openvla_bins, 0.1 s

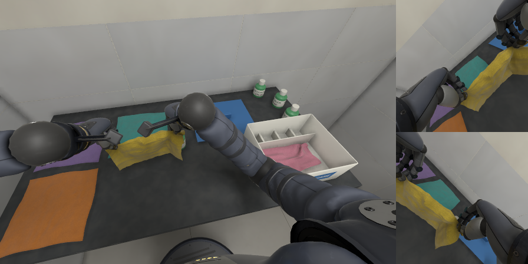R -73 -5 524, -6 56 83, -44 -76 48, 0, tips 16 44 122, 21 57 125, 4 56 124, -12 54 122, -28 55 109. L -252 38 487, 0 55 84, 10 83 -55, 0, tips 16 -42 123, 21 -55 126, 4 -54 124, -12 -50 122, -28 -52 109. Base. Head -15 50. Camera 605, 0 -64 -77

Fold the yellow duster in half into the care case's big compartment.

137 119 128 129 124 123 1 128 128 128 128 128 128 128 128 128 128 128 128 128 128 128 138 121 126 130 125 126 0 128 128 128 128 128 128 128 128 128 128 128 128 128 128 128 128 128 128 128 128
